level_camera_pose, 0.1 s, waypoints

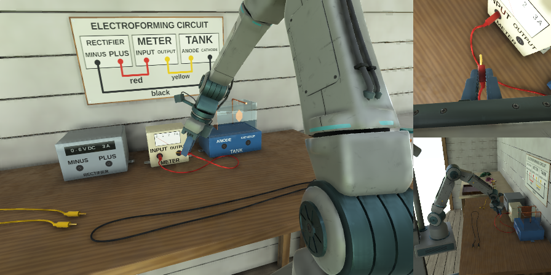R -79 263 691, -43 89 13, 30 1 95, 11. Base. Camera 347, -2 31 95, 100 5 0
R480566423457589513530501595011 B500500500

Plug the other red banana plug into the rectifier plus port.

R467565419461589523552501586000
